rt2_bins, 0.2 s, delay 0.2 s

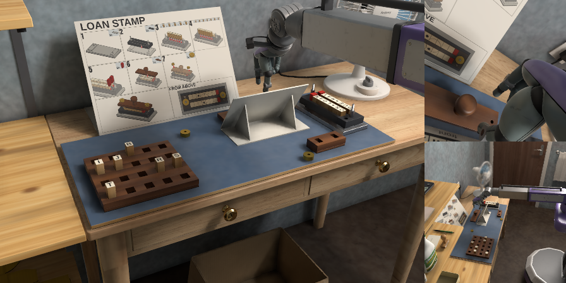R 865 37 106, 0 -1 -100, 99 -16 0, 25, tips 15 17 122, 15 78 123, 6 37 87, -8 32 78, -18 32 70. Base. Camera -113 588 566, 80 -33 -50, -38 -93 1

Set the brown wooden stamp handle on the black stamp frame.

0 129 133 122 128 128 140 185 128 128 128 128 128 128 128 128 128 128 128 128 128 128 128 128 128 128
